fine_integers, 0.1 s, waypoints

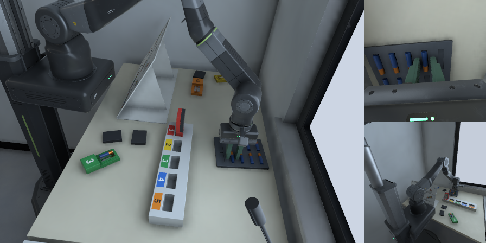R 676 -156 21, 0 0 -100, -98 -18 0, 20. Base. Camera 593 -806 675, -11 76 -64, 98 19 5
67566,-15642,2061,24087,-20150,-11,2021,0,0,0

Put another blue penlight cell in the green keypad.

67533,-15633,2143,23956,-20303,18,21,-27,-3,0
